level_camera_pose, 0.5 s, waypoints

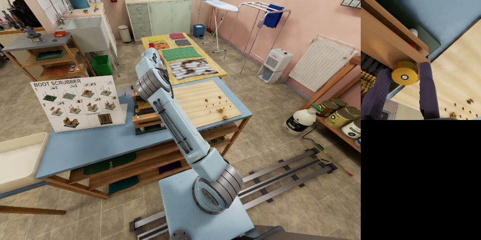R -160 518 689, 0 100 0, 34 0 94, 39. Base. Head -19 52. Camera 665, 0 78 62, 100 0 0
R460629422500600500534500594039 B500500500 E500500

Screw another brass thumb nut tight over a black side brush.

R455629421500600500430500572039 B500501500
